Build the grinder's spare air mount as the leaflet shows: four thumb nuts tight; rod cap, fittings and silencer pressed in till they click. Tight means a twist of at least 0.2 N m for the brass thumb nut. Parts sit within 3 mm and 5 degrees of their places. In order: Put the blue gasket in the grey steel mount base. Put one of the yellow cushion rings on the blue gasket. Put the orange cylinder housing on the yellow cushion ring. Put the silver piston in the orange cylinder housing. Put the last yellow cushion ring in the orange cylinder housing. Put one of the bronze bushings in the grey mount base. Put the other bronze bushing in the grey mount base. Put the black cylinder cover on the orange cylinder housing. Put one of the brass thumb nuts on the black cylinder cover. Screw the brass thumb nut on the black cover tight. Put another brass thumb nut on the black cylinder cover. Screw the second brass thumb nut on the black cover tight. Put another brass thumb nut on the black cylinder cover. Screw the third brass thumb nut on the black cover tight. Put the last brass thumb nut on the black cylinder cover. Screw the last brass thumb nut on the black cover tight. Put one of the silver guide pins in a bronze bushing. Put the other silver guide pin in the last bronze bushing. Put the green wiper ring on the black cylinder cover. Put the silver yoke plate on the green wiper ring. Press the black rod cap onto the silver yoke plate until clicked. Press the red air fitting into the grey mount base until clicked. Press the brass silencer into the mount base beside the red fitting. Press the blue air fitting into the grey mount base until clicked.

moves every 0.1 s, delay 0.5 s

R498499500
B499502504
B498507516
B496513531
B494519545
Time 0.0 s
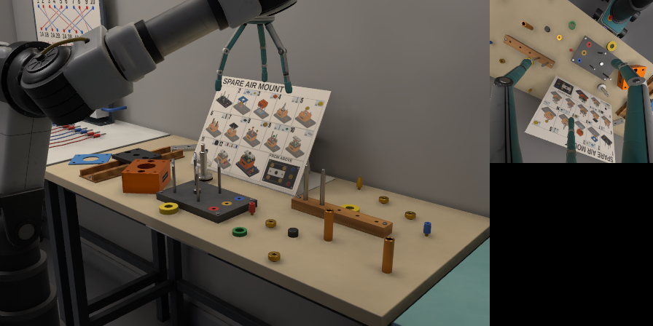C518 R506553574500600500427500568175t500404700i583548700m417548700e507494486

B492524557
B491528565
B490529570
B490529571
B491527568
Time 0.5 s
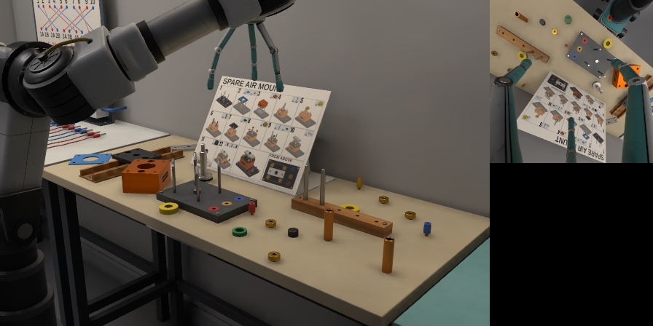C518 R496553587499600500421499562175t500404700i583548700m417548700e503493500

B492524561
B493520550
B495515537
B497509522
hold
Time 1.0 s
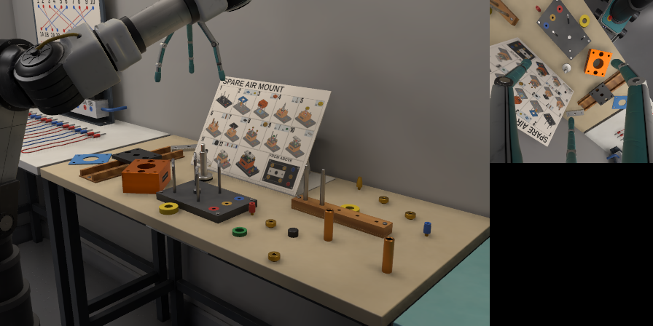C518 R454552620500600500408500540175t500404700i583548700m417548700e485493538

hold
hold
hold
hold
hold
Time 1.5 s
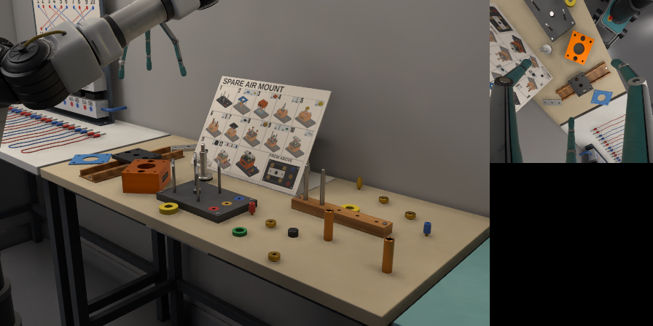C518 R433552631500600500404500529175t500404700i583548700m417548700e474494552

hold
hold
hold
hold
hold
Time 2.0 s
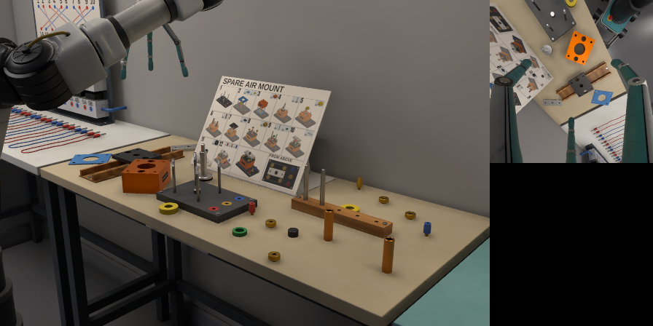C518 R434553631500600500404500529175t500404700i583548700m417548700e474494552

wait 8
R489503506500483500500
R479509513500465500500t500503500i498499500m502499500
R468521521500451500500t500508500i493496500m507496500
R461531526500446500500t500512500i490494500m510494500
R458541528501444500500t500511500i490495500m510495500
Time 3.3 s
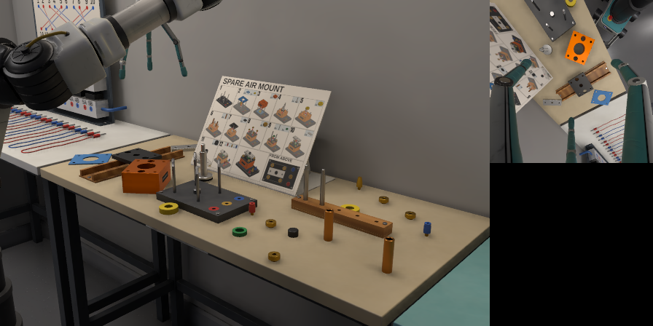C518 R434553631500600500404500529175t500404700i583548700m417548700e474494552

R456545529501444500500t500511500i491495500m509495500
R455549529501444500500t500511500i491495500m509495500e477524537
R454551530501444500500t500511500i491494500m509494500
R454553530501444500500t500511500i491494500m509494500
R454553530501444500500t500511500i490494500m510494500
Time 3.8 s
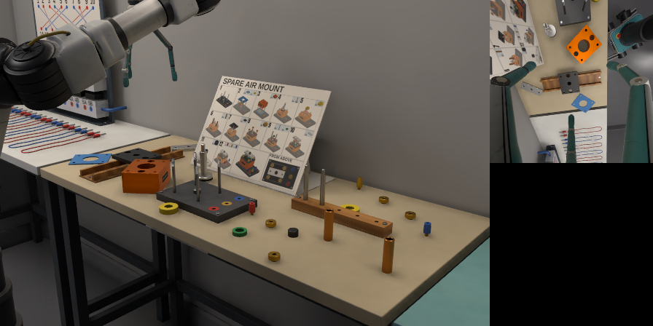C518 R423561639500600499404499471154t500417700i572542700m428542700e469498563

R455553530501443500500t500511500i490495500m510495500
R456554529501443501500t500511500i490495500m510495500
R457555528501443500500t500511500i490494500m510494500
R459556526501443501500t500512500i490494500m510494500
R463558524501443500500t500512499i490494500m510494500
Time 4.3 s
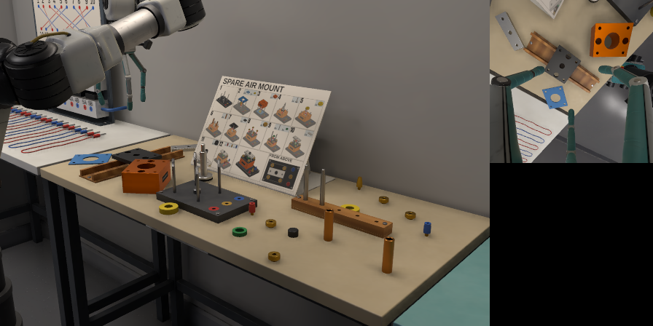C518 R406582651500600499451499413119t500435700i557533700m443533700e458509579

R467560521501443500500t500512487i490494492m510494492
R473563517501444500500t500512476i490494482m510494482
R479562513501446500500t500510472i490494471m510494471
R486548508501461500500t500503500i495497497m505497497
R492531504501477500500t500513496i484491492m516491492
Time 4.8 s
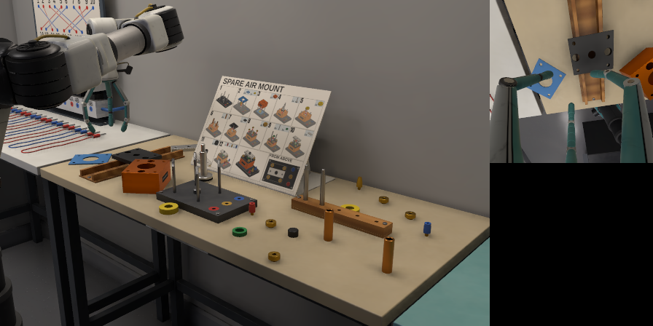C518 R390604663500600499527499404081t500455699i541524700m459524700e443523592

Rt500502495i499499494m501499494
Rt500508490i490495490m510494490
R499501499t500513491i484491490m516491490
Rt500498498i503502497m497502497
Rt500494500i508505498m492505498
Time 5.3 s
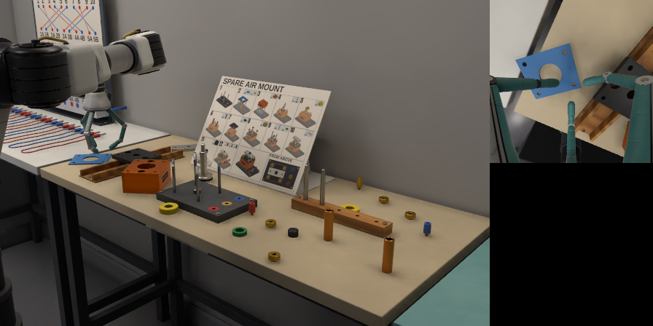C518 R382626668500600499578499438044t500471679i524514681m476514681e433537597

Rt500487501i516509500m484509500
Rt500494500
Ri504502500
R498498498m499501500
hold
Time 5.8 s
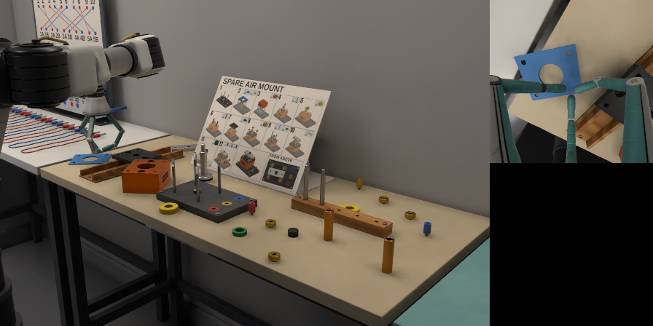C518 R382627668500600500580500440033t500476668i519511668m481511668e433538597

hold
R498498499
hold
hold
R499514499
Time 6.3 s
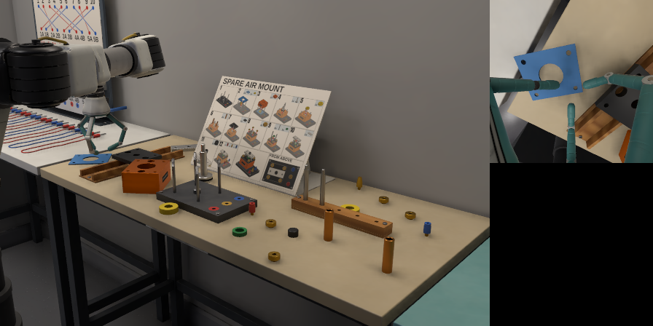C518 R382627668500600500580500440048t500470668i526515668m474515667e433537597

R500527499
R500529499
R499519500
R499509499501500500500
R499504499
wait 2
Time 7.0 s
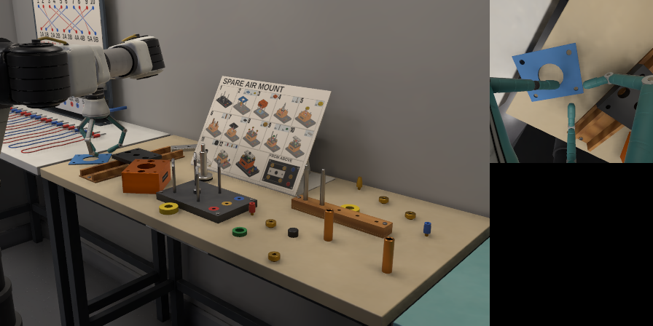C518 R382632668500600499580500440048t500470668i526515668m474515667e432541597

hold
Rt500505500i496498500m504498500
hold
Rt500505500i496497500m504497500
Rt500501499i498498499m502499499
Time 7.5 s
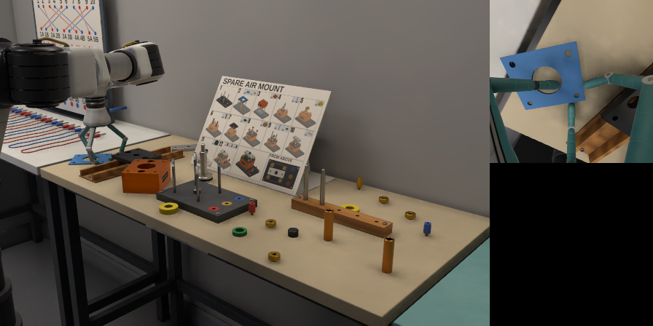C518 R382636668500600500580500440048t500470667i526515668m474515667e433542597

Rt500504498i494497497m505497498
hold
hold
Rm505497498
Rt500503498i494496497m506496497
Rt500504498i493495497m507496497
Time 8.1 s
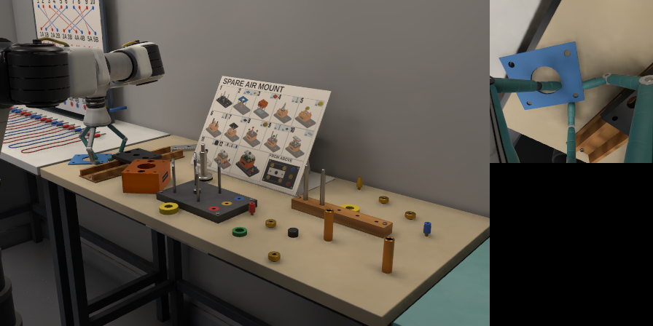C518 R382636668500600500580500440041t500474667i524513668m476514667e433542597

Rt500505498m508496497
Rt500506498i492495496m508495496
hold
Rt500503499i495497498m505497498
Rt500499500i500500501m500500501
Ri501500500m499500500
Rt500498500i502501500m498501500
Rt500497500i503502500m497502500
hold
Rt500498500
hold
R498499500t500499501
R497500500500499500500t500499501
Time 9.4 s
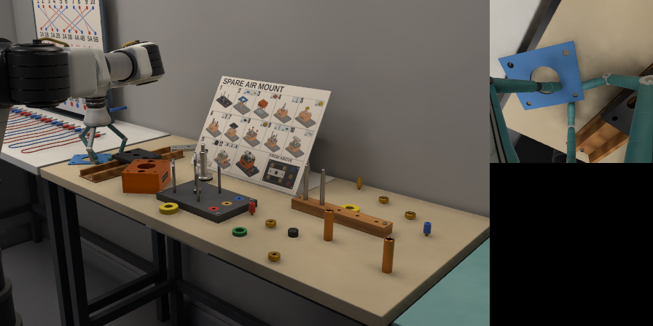C518 R382636668500600500580500440042t500474665i524514667m476514667e433542597

Rt500498501
R498500500t500499501
Rt500499501
Rt500499501
hold
Rt500504501i496497500m504497500
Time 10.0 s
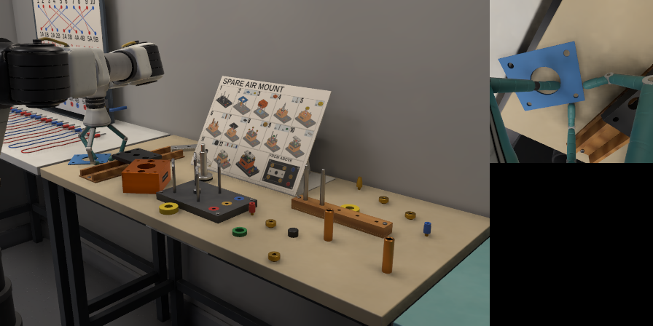C518 R381636668500600500580500441047t500471666i526515667m474515667e432542597

hold
Ri496497500m504498500
Rt500501499i498499499m502499499
Rt500504498i495497498m505497498
hold
Rt500503499
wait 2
R499497499
R499493499
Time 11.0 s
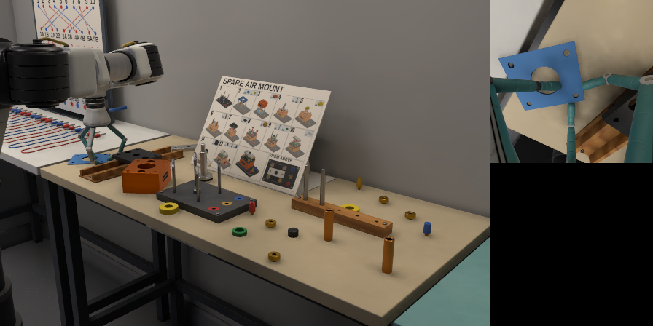C518 R381636668500600500581500441041t500475666i524514667m476513667e432543597

R499490499
R499488499
R499487499t500504498i495497498m505497498
R499488499t500507497i493496497m506496497
Rt500506498i493496497m507496497
Rt500506499i494497498m506497498
Rt500498503i501501503m499501503
Rt500501504i499499504m501500504
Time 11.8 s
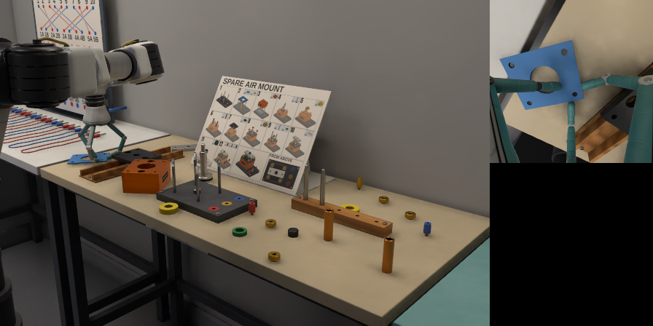C518 R381633668500600500581500441039t500474667i522513667m478513667e432541597

Rt500502503i498499503m501499503
Rt500504501m503498501
Rt500505500i496498500m504498500
Rt500505500i496497500m504498500
Rt500505500i496497500m504498500
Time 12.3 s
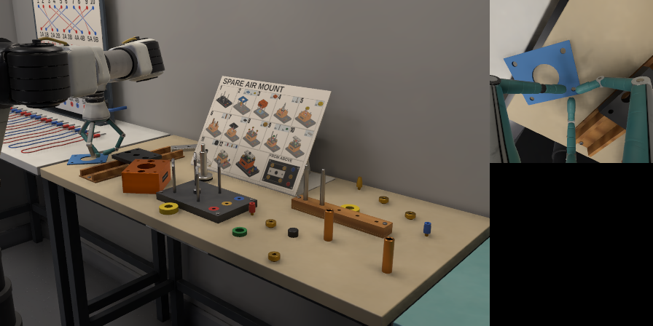C518 R381631668500600500581500441023t500481666i515509666m485509665e433540597

Rt500505500i496497500m504498500
Rt500505500i496498500m504498500
Rt500499500i501501500m499500500
R497499501500498500500t500491500i507505500m493504500
R495500503500495500500t500486500i512507500m488507500
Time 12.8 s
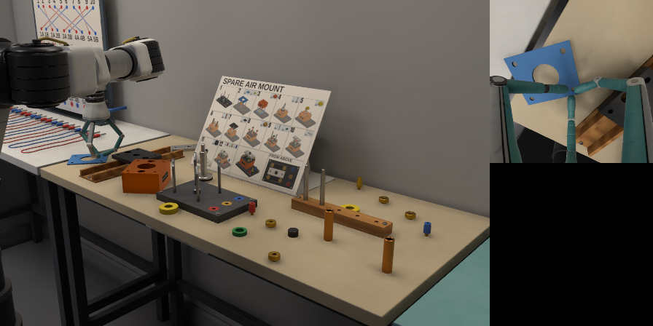C518 R381631668500600500581500441010t500489668i509505667m490506667e433540597

R495502503500494500500t500484500i515508500m486508500
R496504502t500486500i513507500m487507500
R498506500
R499508500
R499509499
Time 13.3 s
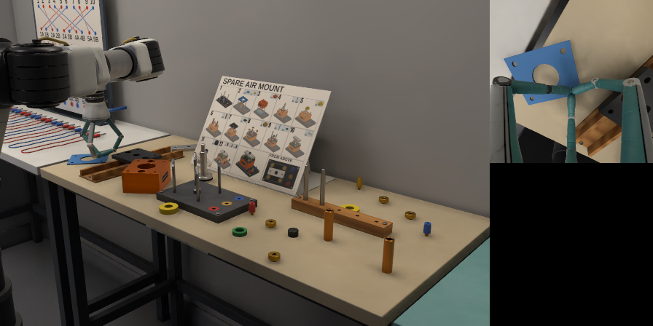C518 R381631668500600500581500442014t500486668i511507667m489507667e432540597

R499508499
R499505499
hold
R499501499
Rt500501500i499500500m501500500
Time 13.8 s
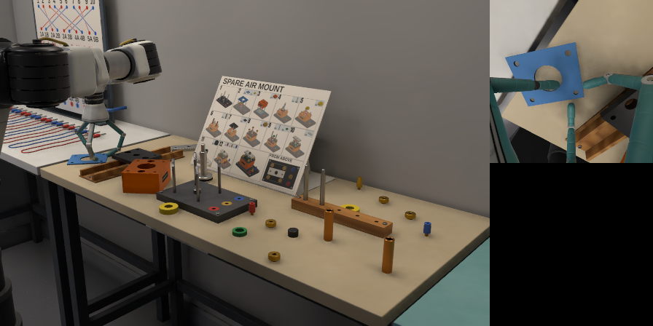C518 R380634669500600500584500446047t500470668i526515668m474515667e431542598

Rt500505500i496498500m504498500
hold
Rt500505500i496497500m504498500
Rt500501499i498499499m502499499
Rt500504497i494497497m505497497
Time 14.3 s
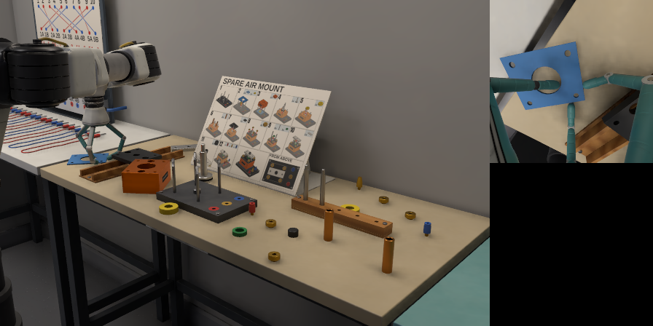C518 R380636669500600500584500446047t500470668i526515668m474515667e430543597

hold
Rt500503499m505497498
Rt500503499m505497498
Rt500504499i494496497m506497498
Ri493495497m507496498
Rt500505498i492495496m508496497
Rt500506498m509495496
Ri491494496
R499499500t500507497i490494495m510494495
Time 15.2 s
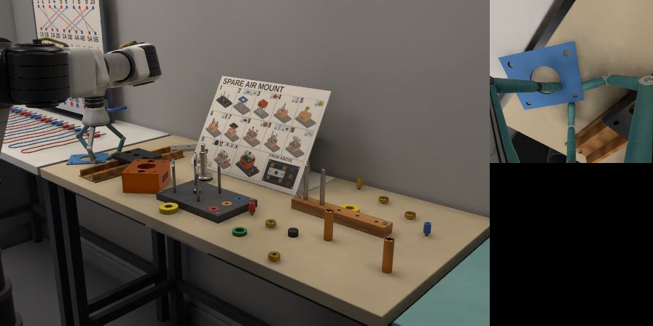C518 R380636669499600500584501445039t500476666i523514667m477513667e431543597

Rt500508497i489493495m511494495
R499497500
R499496499t500509496i487492494m512492494
R499494499t500510495i486492493m513492493
R499492499
R499491499
R499490499
R499491499
hold
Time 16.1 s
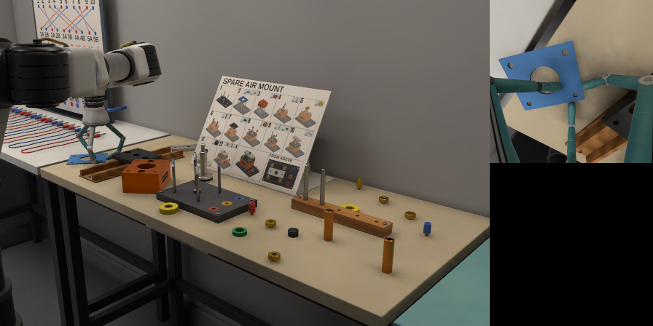C518 R380635669500600500584500446039t500476666i523513667m478514667e430542597

hold
hold
R508482489500505500500t500511495m512491494
R519467477500510500500
R531460464500514500500
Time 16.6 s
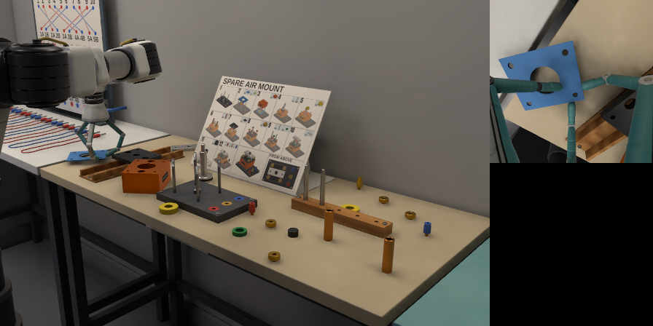C518 R380632669500600500584500446039t500476666i523513667m478514667e431541597

R539464455500515500500
R543472449500514500500
R545477447500514500500
R546480445499514500500
R547482444499514500500
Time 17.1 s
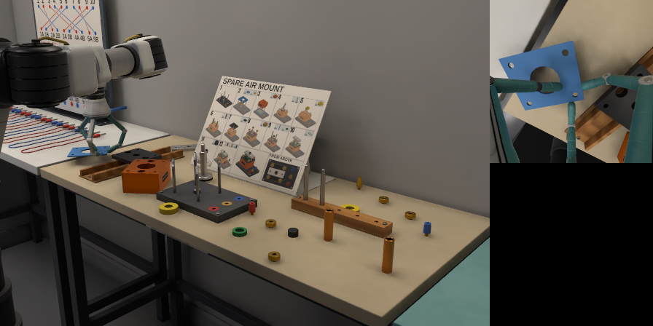C518 R385625664500600501579500439039t500476666i523513667m477513667e440536594

R547484444499513500500e551487452
R547485444499513500500
R546485445499513500500
R547485445499513500500
R547485445499513500500
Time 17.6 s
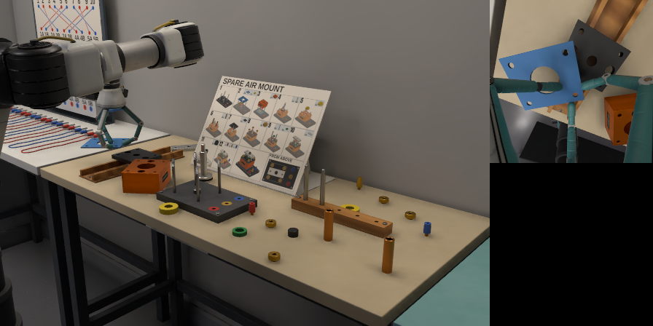C518 R403616644500600502566501425039t500476666i523513667m477513667e464528579

R547485445499513500500
R547485444499513500500
R546485445499513500500e530500429
R547485445499513500500
R546485445499513500500
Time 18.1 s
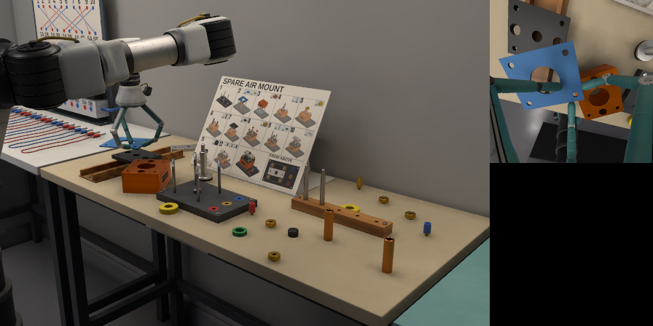C518 R422610622500600502551502414039t500476666i523513667m477513667e482524557

R546486445499513500500
R547486445500513499500
R547487445500514499500
R547489445500514500500
R546496445499515500500
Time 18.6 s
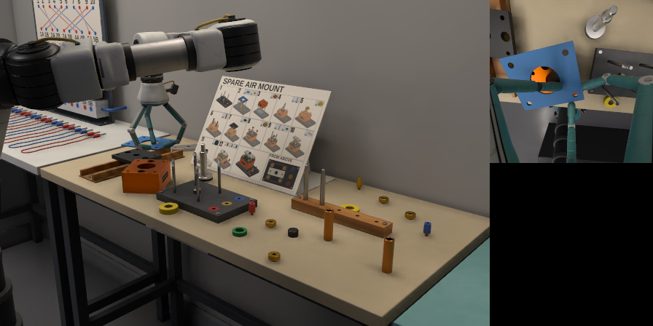C518 R442605601500600501535502406039t500476666i523513667m477513667e494525528

R543503448499515500500t500511494i487492494m511490494
R530508462499511500500
R516510479
R505508492499503499500
R500506498
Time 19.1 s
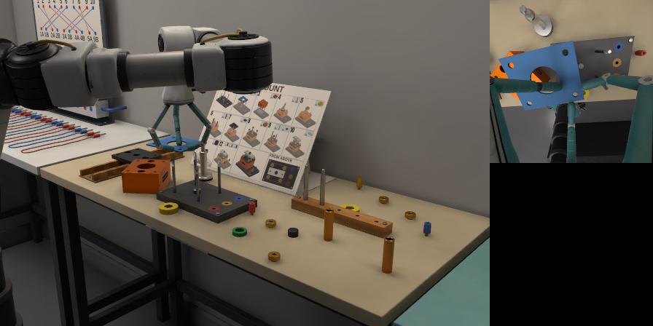C518 R461601579500600502517502401039t500476666i523513667m477513667e497532497

R499504499
hold
hold
hold
hold
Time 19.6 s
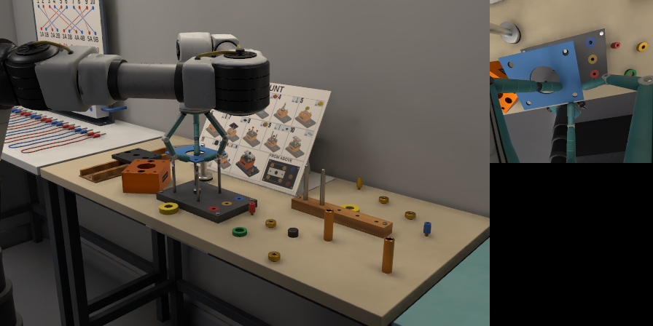C518 R469604570500600501507501400039t500475666i522513667m477513667e495536485

R499499501501499500500
R500499502500498500500
R500501502
R499503501498499499500
R499505500
R499505500
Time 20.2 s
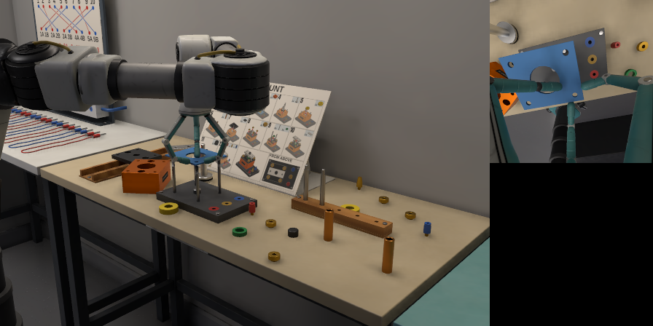C518 R469605570500600501507501400039t500475666i522513667m477513667e495536485

R499504499
hold
R498501499
R497500500
R498499501
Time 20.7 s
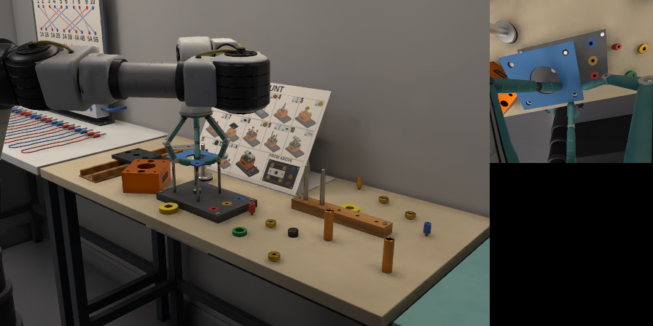C518 R469607570501600499508499400039t500475666i522513667m477513667e495536486

R500499501
R500501500
R499502499
R499502499
hold
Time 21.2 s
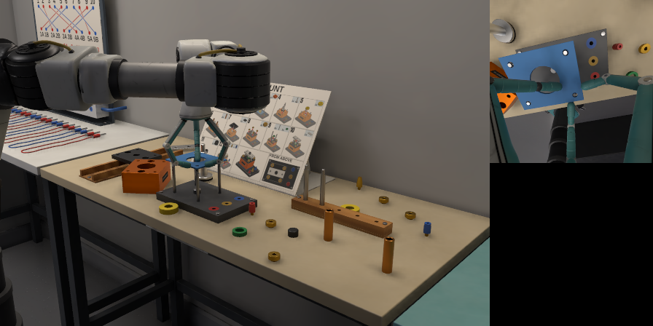C518 R469608570501600499509499400039t500475666i522513667m477513667e495536487

hold
hold
R498503499
R498507499
R498509499
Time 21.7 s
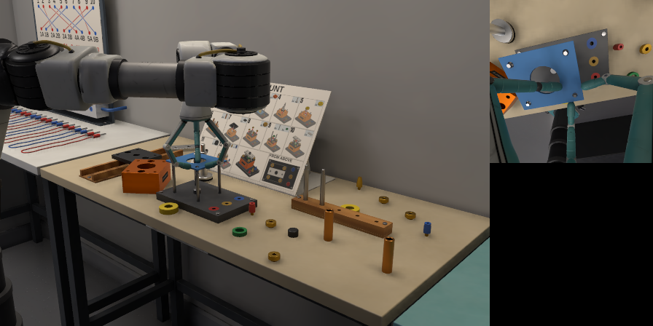C518 R469609570501600499509499400039t500475666i522513667m477513667e495536486

R499507499
R498504499
R498502500
R498501500
R500501500
R500503500t500512494i488491494
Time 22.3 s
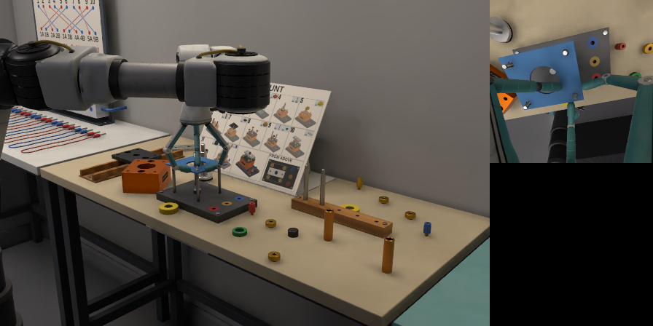C518 R469612570501600499508499400039t500475666i522513667m477513667e495536486

R499507499
R498516499
R498525499
R499532499
R499534499
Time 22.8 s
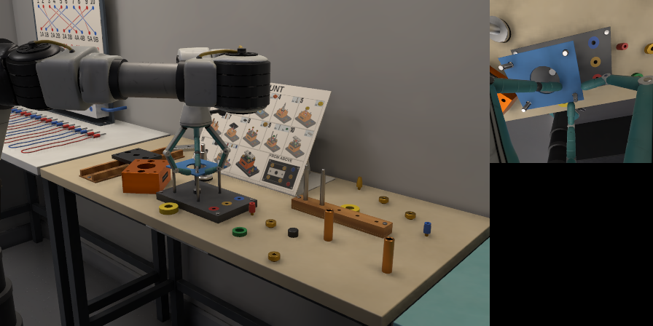C518 R469613570501600499509499400039t500475666i522513667m477513667e495536487

R499530499
R498524499
R498514499
hold
hold
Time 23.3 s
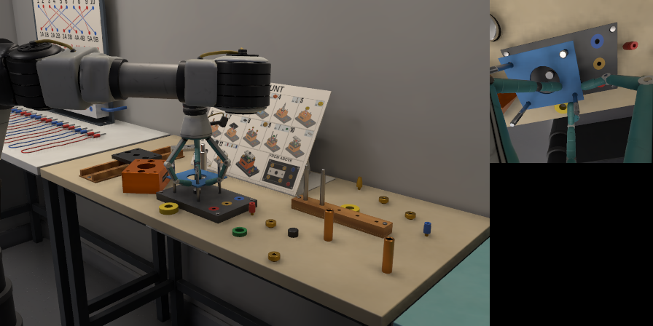C518 R469623570501600499508499400039t500475666i522513667m477513667e496537488

hold
hold
R499499500t500509495i491493496m508493496
Rt500503499i497498499m503497499
Rt500499500i501500500m499500500
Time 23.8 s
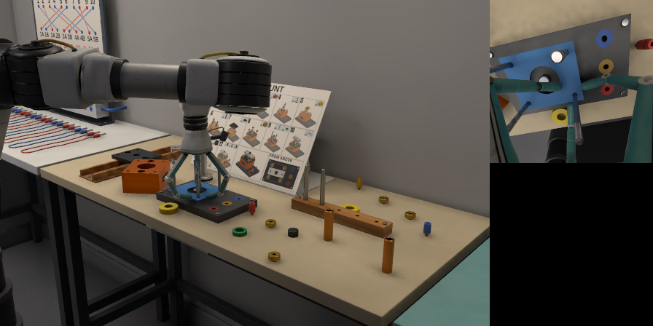C518 R469629570501600499508499400039t500475666i522513667m477513667e496537488

Ri501501500m499501500
Rt500498500i502501500m498501500
Ri502501500
R499498499t500498501m499501500
R499493499i501501500
R499485499t500499501m500501501
R498470500
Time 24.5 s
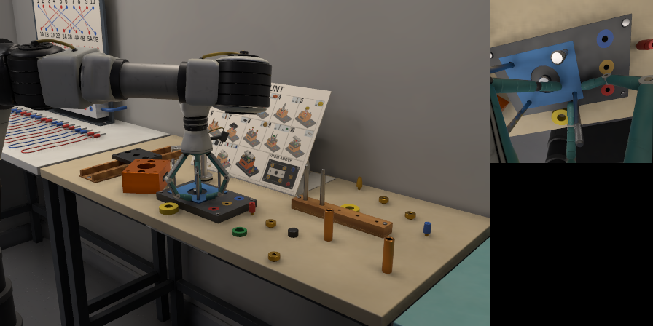C518 R469629570501600499508499400042t500473666i524514667m476513667e496537489

R498456500
R499445500
R499441499500500501500
R499439499
R498442499
R498457499500499500500
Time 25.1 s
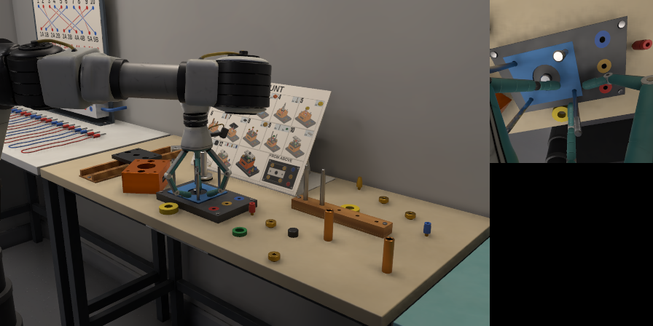C518 R469624570501600499508499400045t500472667i525515667m475515668e495537487

R498475499
hold
R499496499500500500500
hold
hold
